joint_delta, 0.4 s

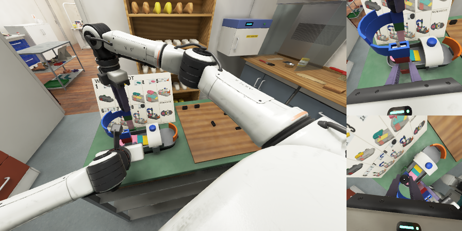R joints 97 9 -82 49 -91 102 115, 595 -102 212, 0 0 -100, -97 -25 1, 31. L joints 69 16 -90 116 -156 85 80, 477 -58 94, 67 -25 -70, -34 -94 0, 27. Torso joints 388. Base. Head -35 42. Camera 139 -48 524, 61 -42 -67, -57 -82 0

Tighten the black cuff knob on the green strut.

R500499500497500500591470 L500500500501501501501473 B500500500 E501500
